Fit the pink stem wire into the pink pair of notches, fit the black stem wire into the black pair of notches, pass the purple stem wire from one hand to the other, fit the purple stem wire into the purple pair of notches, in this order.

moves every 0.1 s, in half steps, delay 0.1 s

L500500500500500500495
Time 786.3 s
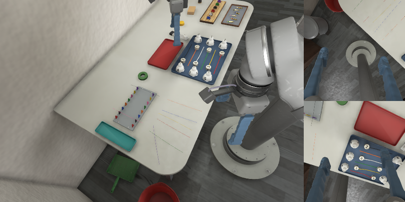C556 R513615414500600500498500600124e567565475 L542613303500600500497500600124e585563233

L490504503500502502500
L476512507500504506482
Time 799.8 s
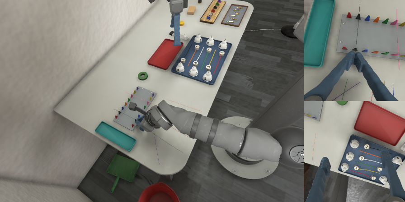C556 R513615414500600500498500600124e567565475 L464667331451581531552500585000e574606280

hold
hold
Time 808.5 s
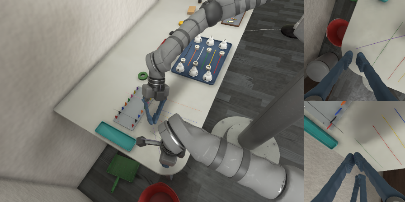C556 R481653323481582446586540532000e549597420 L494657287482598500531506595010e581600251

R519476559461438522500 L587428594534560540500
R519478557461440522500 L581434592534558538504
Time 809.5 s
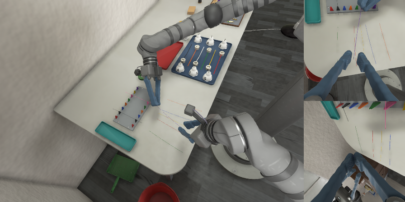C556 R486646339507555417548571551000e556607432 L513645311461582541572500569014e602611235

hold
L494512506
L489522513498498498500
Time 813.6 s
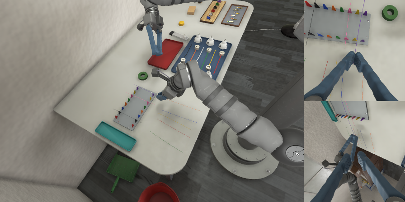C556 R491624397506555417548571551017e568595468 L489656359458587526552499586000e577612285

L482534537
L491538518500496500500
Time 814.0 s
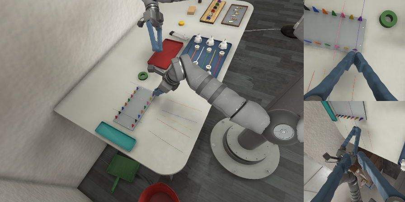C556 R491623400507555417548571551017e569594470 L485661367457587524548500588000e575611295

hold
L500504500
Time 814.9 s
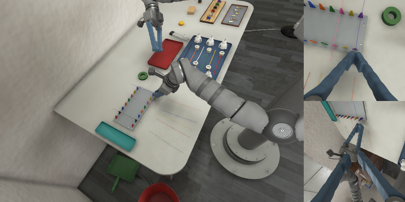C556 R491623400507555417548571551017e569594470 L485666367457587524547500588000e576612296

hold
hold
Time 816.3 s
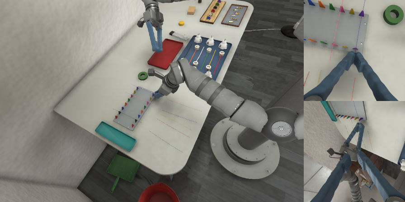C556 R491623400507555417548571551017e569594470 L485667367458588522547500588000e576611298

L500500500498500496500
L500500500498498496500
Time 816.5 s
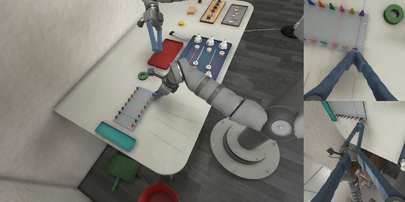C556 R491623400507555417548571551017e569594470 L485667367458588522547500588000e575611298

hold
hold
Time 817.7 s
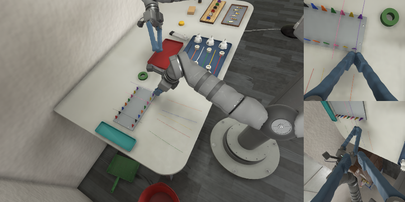C556 R491623400507555417548571551017e569594470 L486660367460589521547500588006e574609298

L554422497e496494466
L550432495
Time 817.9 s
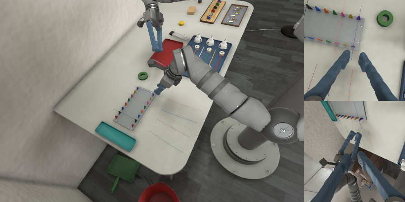C556 R491623400507555417548571551017e569594470 L490653367459589521546500589023e574609295

L540448498
L528464499
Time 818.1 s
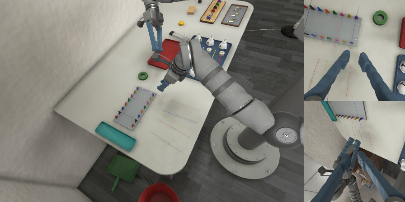C556 R491623400507555417548571551017e569594470 L494646367459589521546500589023e574609292

L516480499
L508492500498500498503
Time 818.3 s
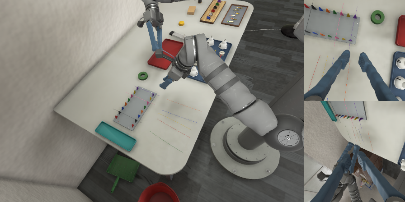C556 R491623400507555417548571551017e569594470 L497643366459589521546500589023e574608290

L502498500500500498503
L500500500500500498503
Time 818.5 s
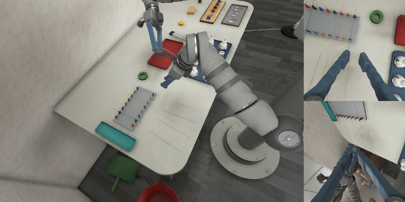C556 R491623400507555417548571551017e569594470 L498642366459589521546500589023e574608290

L500500500500500500503
hold
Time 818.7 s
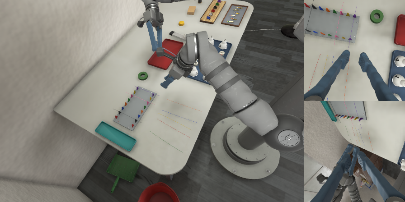C556 R491623400507555417548571551017e569594470 L498642366460589521547500589026e573608290

hold
hold
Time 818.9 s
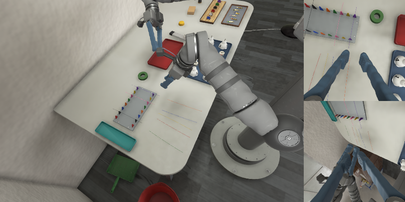C556 R491623400507555417548571551017e569594470 L498642366460589521547500589026e573608290

hold
hold
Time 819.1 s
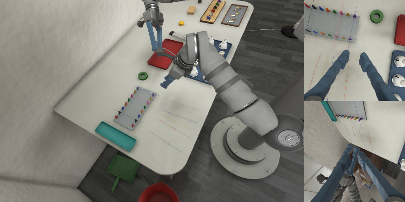C556 R491623400507555417548571551017e569594470 L498642366460589521547500589026e573608290

hold
hold
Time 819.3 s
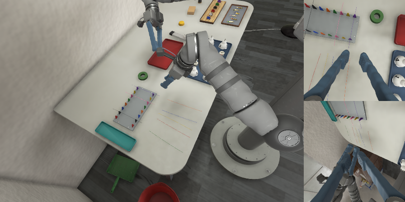C556 R491623400507555417548571551017e569594470 L498642366460589521547500589026e573608290

hold
hold
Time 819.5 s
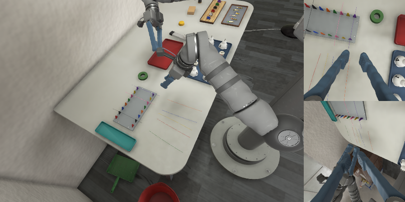C556 R491623400507555417548571551017e569594470 L498642366460589521547500589026e573608290

hold
hold
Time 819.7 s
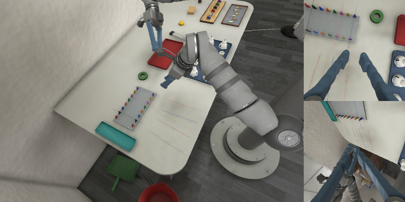C556 R491623400507555417548571551017e569594470 L498642366460589521547500589026e573608290

done
